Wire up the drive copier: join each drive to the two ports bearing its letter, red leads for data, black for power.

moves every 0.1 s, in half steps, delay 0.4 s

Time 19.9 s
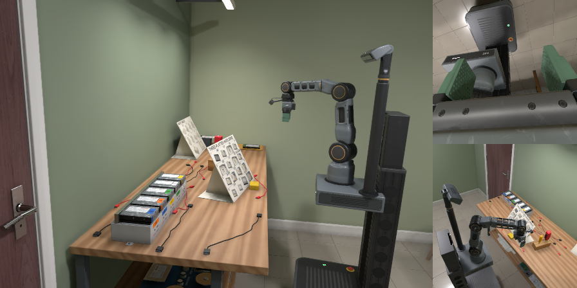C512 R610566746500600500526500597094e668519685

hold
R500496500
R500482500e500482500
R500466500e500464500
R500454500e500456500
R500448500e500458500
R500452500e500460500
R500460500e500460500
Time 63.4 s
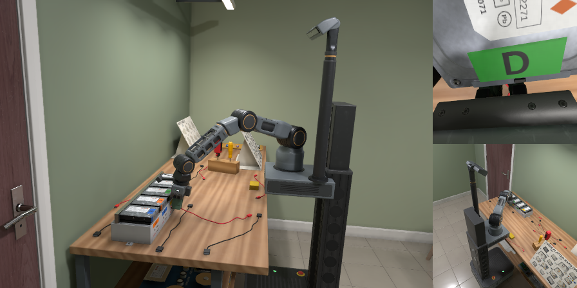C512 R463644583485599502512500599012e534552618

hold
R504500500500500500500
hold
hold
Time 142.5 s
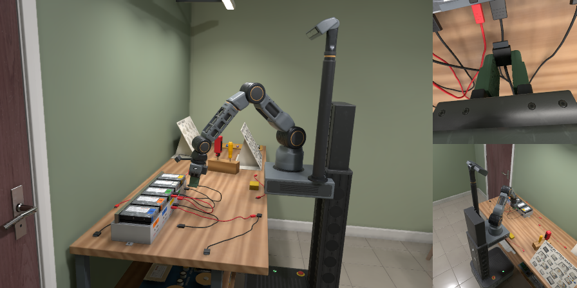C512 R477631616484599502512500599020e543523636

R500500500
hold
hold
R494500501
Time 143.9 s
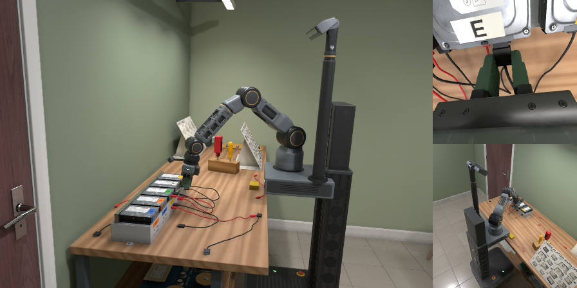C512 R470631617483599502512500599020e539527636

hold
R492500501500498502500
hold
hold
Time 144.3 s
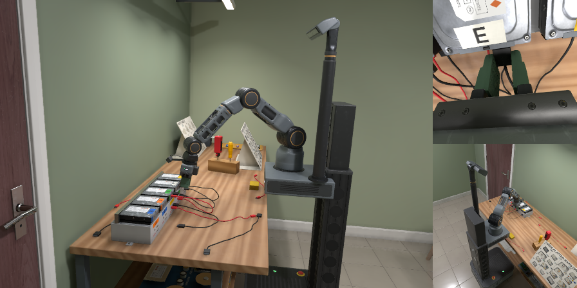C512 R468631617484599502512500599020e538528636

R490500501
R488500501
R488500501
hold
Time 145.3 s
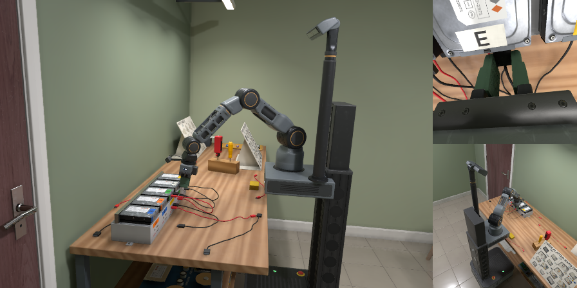C512 R468631617484599502511500599020e538528636

hold
R504500500500500500510
R504500498500500500505
hold
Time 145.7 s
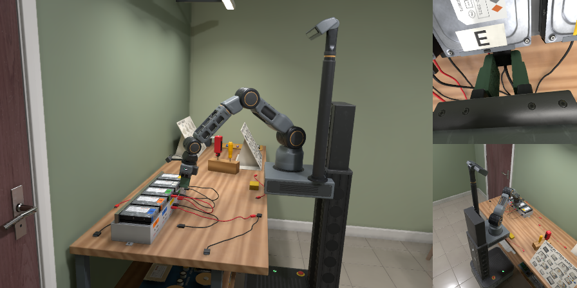C512 R468631617483599502511500599020e539528636

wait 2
R500500502
R500498502
R502488500
R506476499500500500503
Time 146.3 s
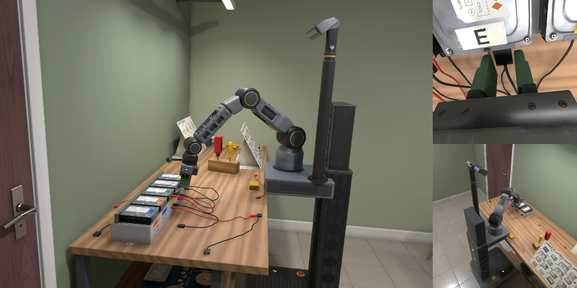C512 R469631617483598502511500599025e539528636

R516454498
R524438503500494500500
R524442535500482500500
R518460572500472498500
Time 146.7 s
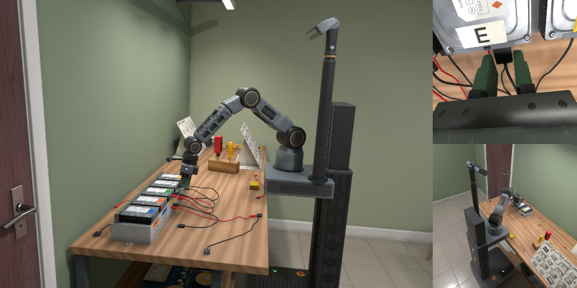C512 R469629617483598502511500599025e540526637

R503486597500462498500
R490508608500456500500
R485520611500454500500
R484522609500450500500
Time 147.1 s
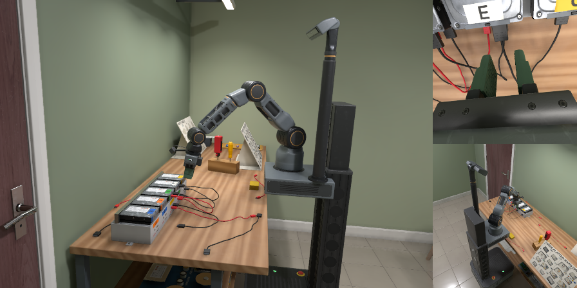C512 R473618622483598500502500600028e547517642

R484520607500446500500
R482520607500446500500
R480522606502446502500
R480522606502444502500
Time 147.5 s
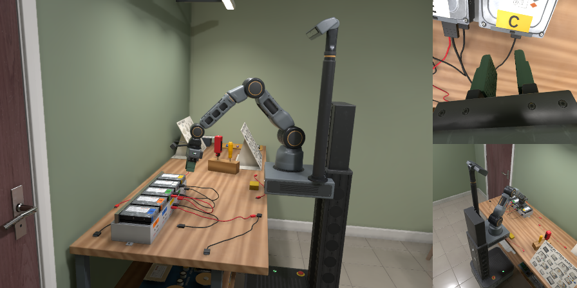C512 R471619645484599494469500595028e544517654

R480522604500444500500
R478522606500446500500
R474522606502448500500
R472524607502450500500
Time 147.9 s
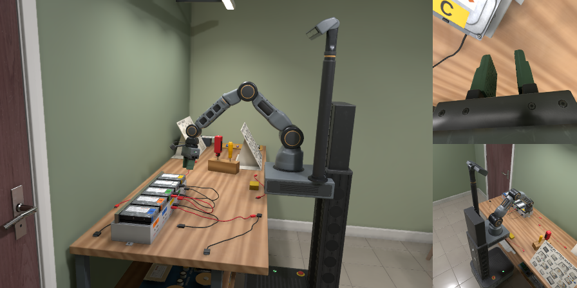C512 R467624669487598488434500575028e539524666

R472528607500456502500
R474532602500462502500
R479542578500470500500
R486552549502478500500
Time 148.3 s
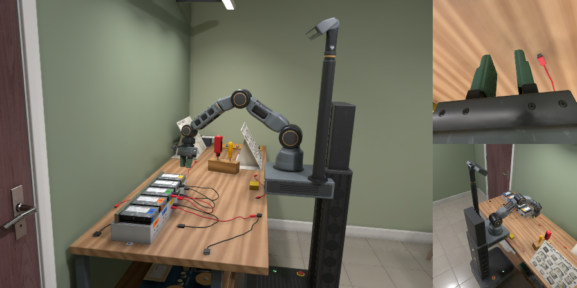C512 R462629692493599484410500543028e533537679

R493546523
R497530506
R498514500500500502500
hold
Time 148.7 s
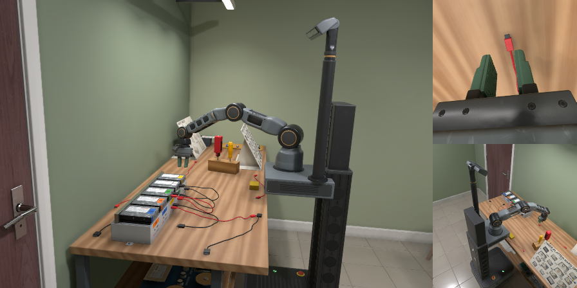C512 R457637712498598482402501518028e528556688

R500500500500500500500
hold
hold
R500506498
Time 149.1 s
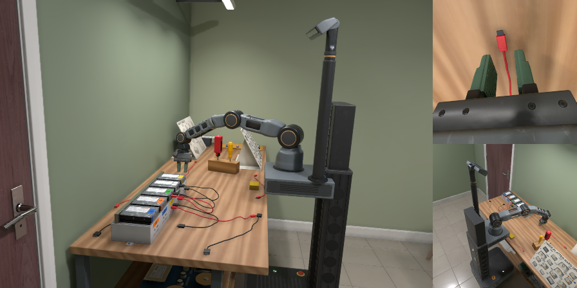C512 R456643714497598483401500515028e528560689

R500510498
R500514500
R500512500
R500508500
hold
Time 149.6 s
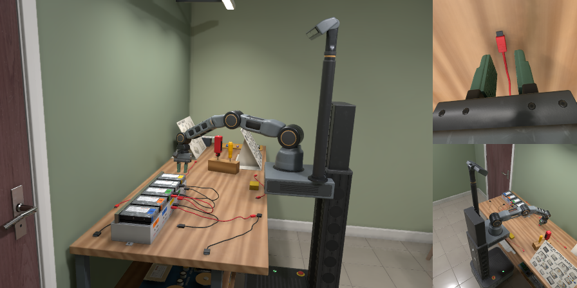C512 R456644713497598483401500515028e527561689

hold
hold
R500504498500500500494
R502512496500502500500
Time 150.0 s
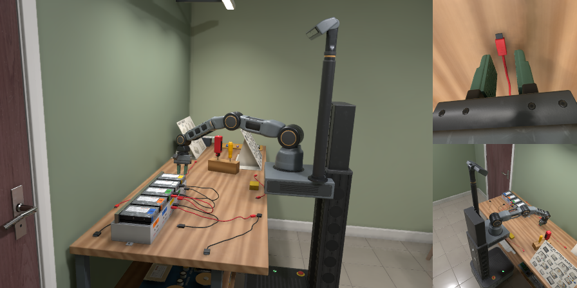C512 R456646713497598483401500515028e527562689

R505524494
R505530494
R502526496
R500516500
R500508500
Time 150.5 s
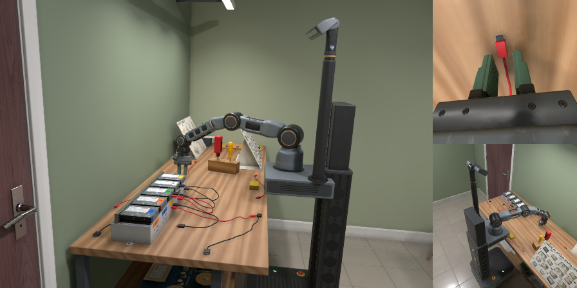C512 R457649713497598483401500516022e527563689

hold
hold
R500504500500502500478
hold
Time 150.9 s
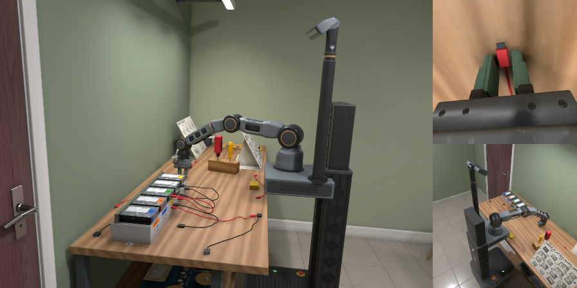C512 R457652712497598483401500516022e527565689

R500504500500500498500
hold
hold
hold
hold
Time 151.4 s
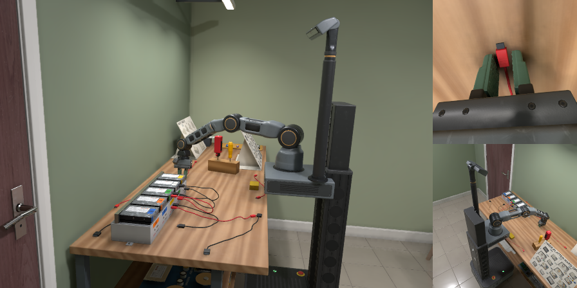C512 R457652712497598483401499516016e527565689

hold
R502492498
R502478496
R501454488
R501436476500502500500
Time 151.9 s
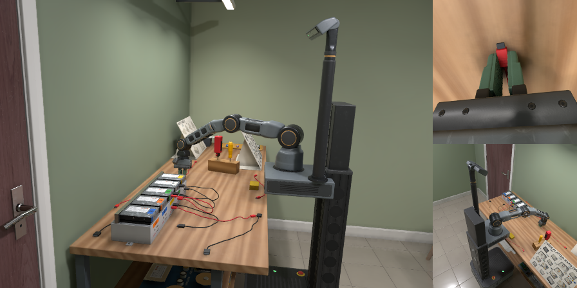C512 R456652712497599483401500516012e527565689

R505422458500508500500
R513418443500518500500
R520422432500528500500
R526432427500538500500
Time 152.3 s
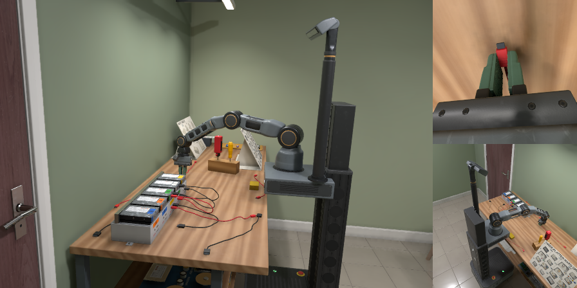C512 R457643710497599483401500517012e528557687

R529442423500544500500
R531450419498548498500
R534460417498552498500
R536468417500554500500
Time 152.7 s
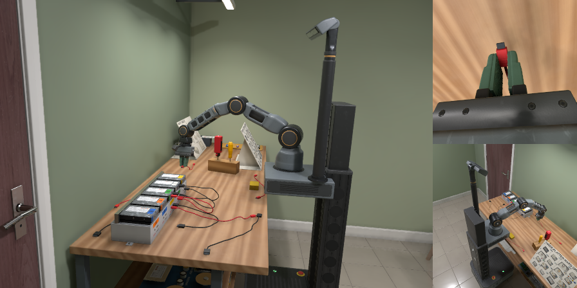C512 R461627695493599485407499537012e534535678

R538478416500556500500
R538486414500556498500
R536496412500556498500
R536506412500556500500
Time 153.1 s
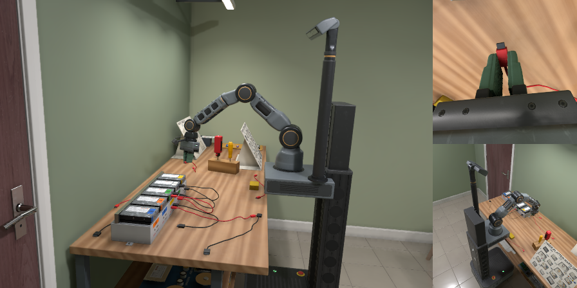C512 R468617677488599488428499569012e543520668

R536516414498554500500
R536526414498552500500
R532540415500550500500
R525554420500546500500
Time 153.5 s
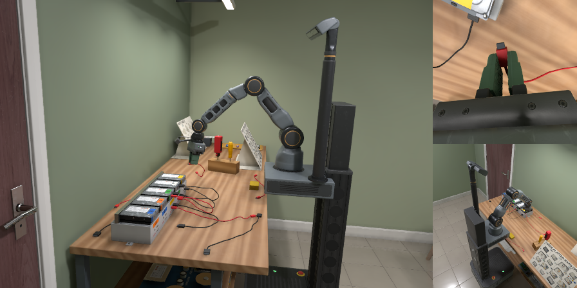C512 R477616658484599495463499593012e550513658

R511574443500538500500
R494588465498530500500
R479582486498518500500
R472566499
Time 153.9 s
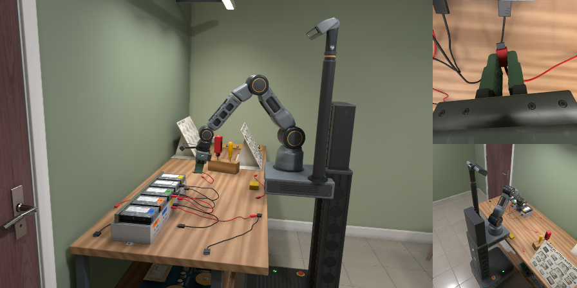C512 R484625639483599501499499600012e549514648

R471538505
R475512505
R483500504
R492500501
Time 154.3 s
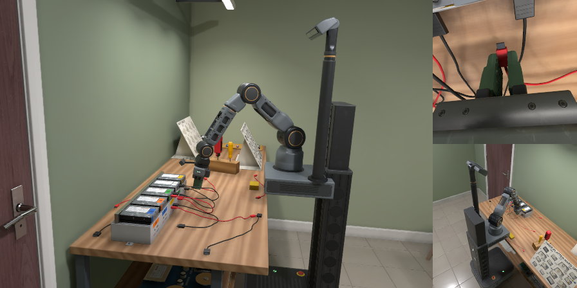C512 R481642635484599503514500599012e539525644

hold
hold
hold
R498498502
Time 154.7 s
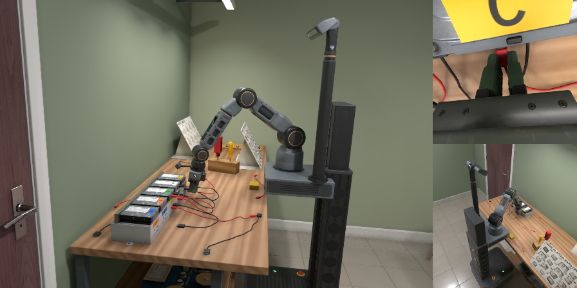C512 R477644635483599502514500599012e536528644

R494498501500498500500
R496500502
hold
hold
hold
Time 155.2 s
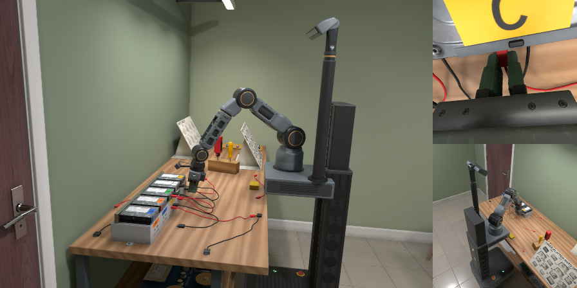C512 R476644635483599502513500599012e536528644

R496500502498500502500
R492500503
R490500503
R488500503
R488500503
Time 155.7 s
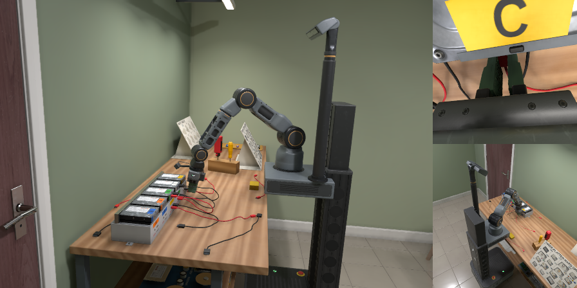C512 R476644636483599502513500599012e536528644

R490500503
R490500501
R490500501
R488500503
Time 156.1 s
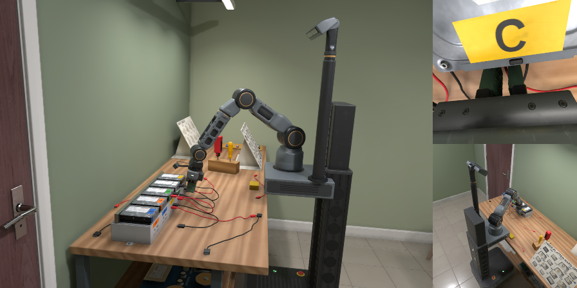C512 R473644636483598501513501599012e535530645

R484500502
hold
hold
hold
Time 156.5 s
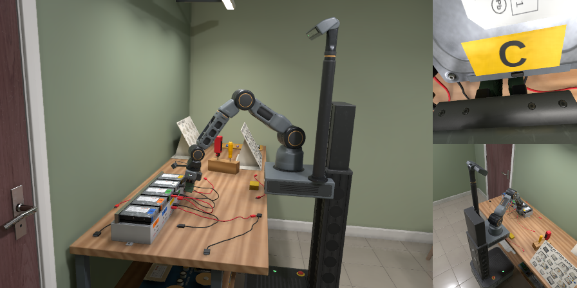C512 R472644636483599501513501599012e534531645

R490500501
R486500500
hold
hold
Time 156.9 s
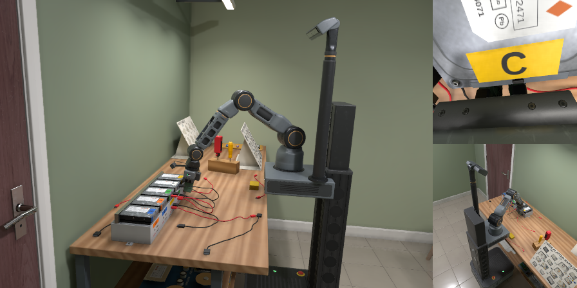C512 R470644637483599501513501599012e534531645

R492500501
R496500500
R500500500
R504500498
hold
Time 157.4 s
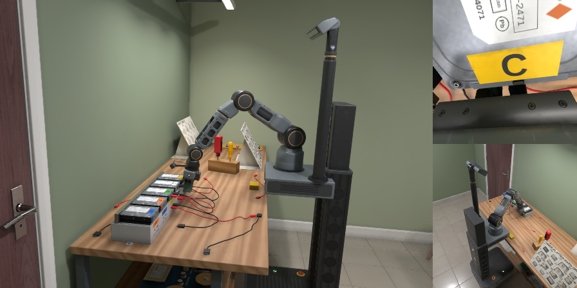C512 R470644637484599501513501599012e534531645

hold
R504500500500500500510
R504500500500500500505
hold
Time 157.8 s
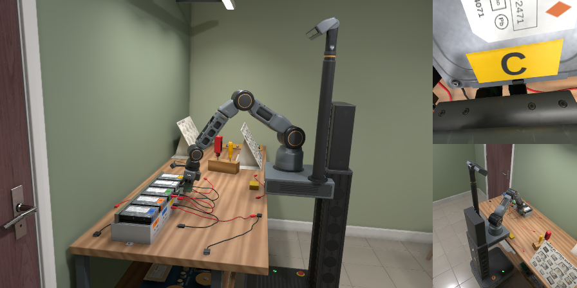C512 R470644637482598501513501599012e534531645

hold
hold
hold
hold
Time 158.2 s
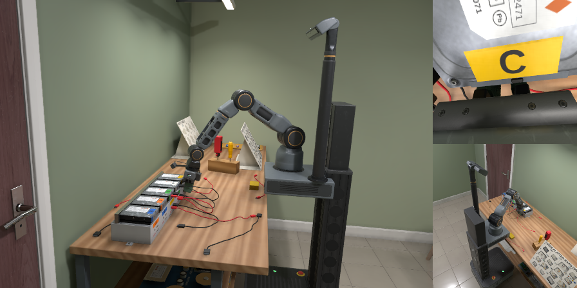C512 R471644636482598501513501599022e534531645

hold
R500498500
R502488498
R504476498500502500511
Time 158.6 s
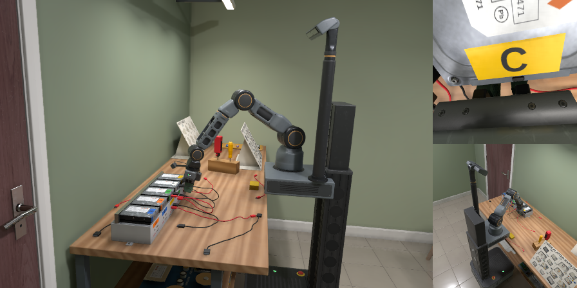C512 R471644637482598501513501599017e534531645

R512454497500504500500
R524436503500508498500
R533430526500516500500
R540438555500526500500
R537466585500534500500
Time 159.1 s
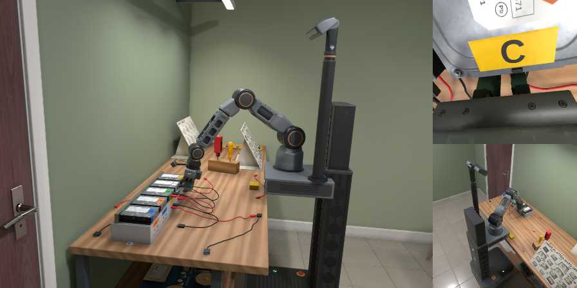C512 R472640636482598501514501599017e537526645

R528494606500538498500
R521512615500540498500
R519514615502542500500
R521516615502544500500
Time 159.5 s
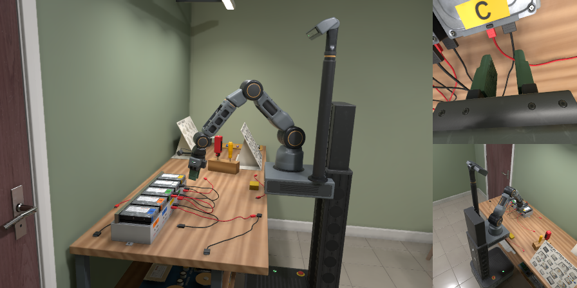C512 R479626645482598504528501596028e547516651

R521516615500544500500
R519516615500544500500
R519516615502540500500
R519518615502536498500
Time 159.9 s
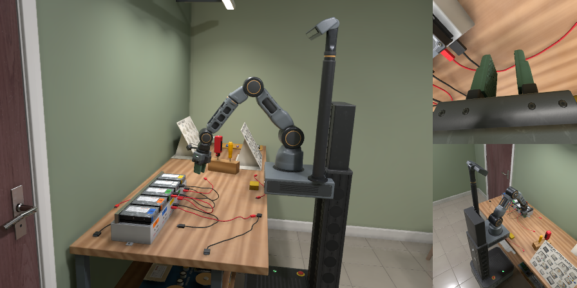C512 R484628669485598509556501583028e547515662

R520524611502534498500
R514536586500526500500
R510546557500516500500
R503542527502508500500
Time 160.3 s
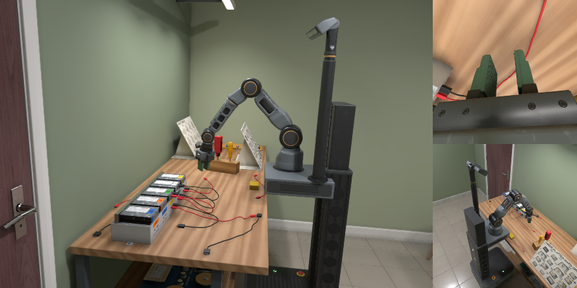C512 R488632695489598513579501561028e546518673

R499530508
R500514500
hold
R500500500
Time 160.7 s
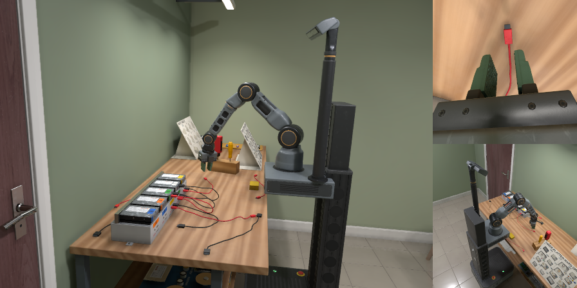C512 R491640711492599515589500546028e543525682

hold
R500500500500500500495
R500504500
R500510498500502500500
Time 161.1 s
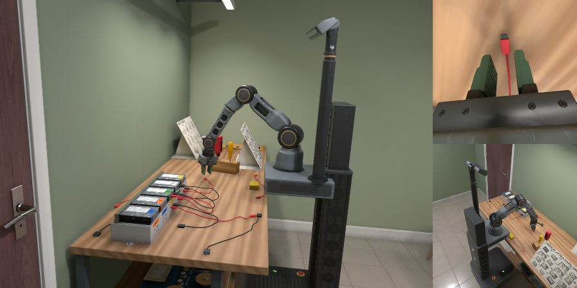C512 R491643712492598516589500546028e542526682

R500520498500506500500
R500530498498510500500
R502534498
R500530498500504500500
R500522498
R500514500
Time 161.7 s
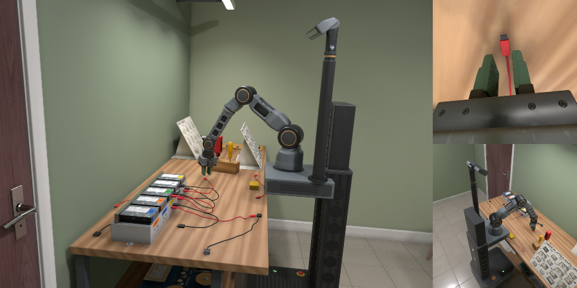C512 R491646711492598516590500543023e540529683

R500506500
R500502500
R500502500500500500477
hold
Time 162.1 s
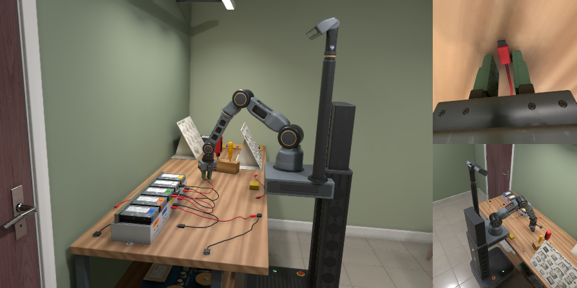C512 R491652711493599515591500541023e537532683

hold
hold
hold
hold
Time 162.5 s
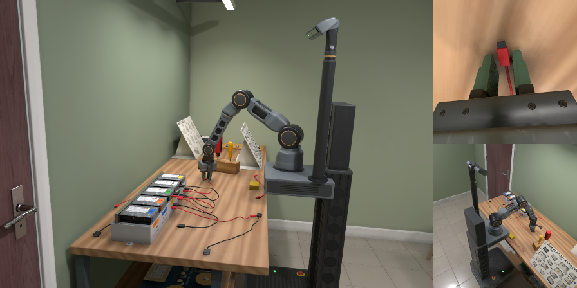C512 R492652711493599515591500541017e537532684

hold
hold
R500490500
R500476496
R508456487500496500500
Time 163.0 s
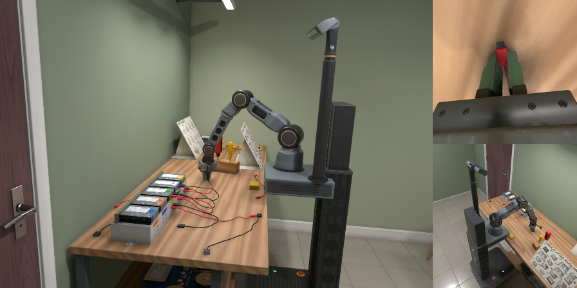C512 R492652711493599515591500541012e537532684

R515440474500492500500
R523424454500486500500
R531418437500482498500
R531426419500478498500
R527438406498474500500
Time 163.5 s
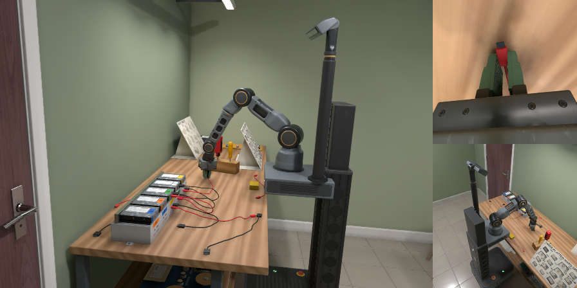C512 R493645709492598515591501543012e542525680

R522454396498470500500
R519466389500468498500
R515474385500466498500
R511482383498466500500
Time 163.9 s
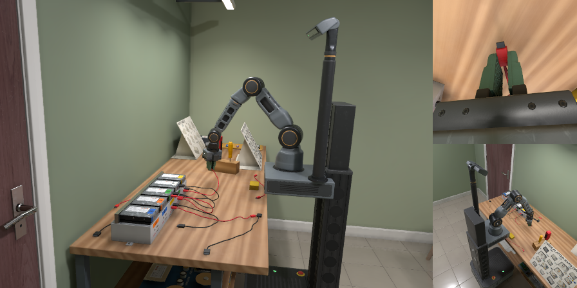C512 R499629694490598515583500555012e554511669

R510488380498466500500
R506490380500464500500
R499492381500464500500
R491496382498466500500
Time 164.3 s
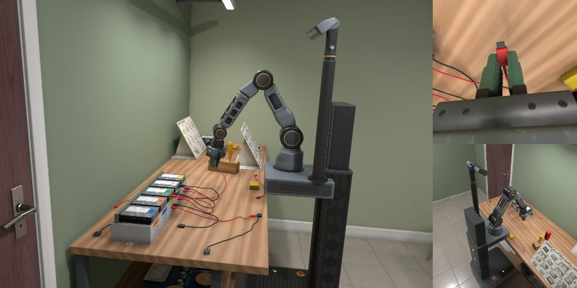C512 R503621670487598512567500574012e562505658

R479500383498468500500
R467504384498468500500
R452512390498470500500
R437520400498472500500
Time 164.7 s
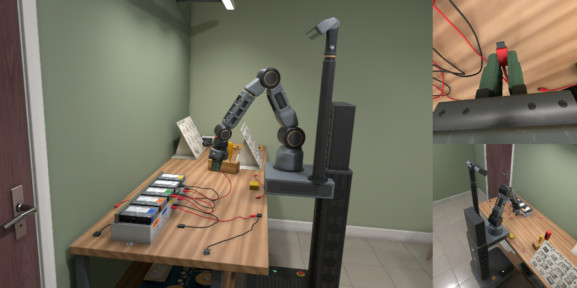C512 R504619644484598509546499589012e564505649

R423532415500476500500
R417540432500480500500
R424544463498488502500
R434540493498494502500
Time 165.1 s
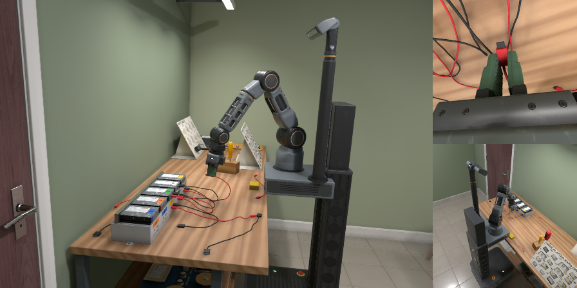C512 R496621620483598504525500597012e556511638

R449526504
R467510504
R482502502
R492500503
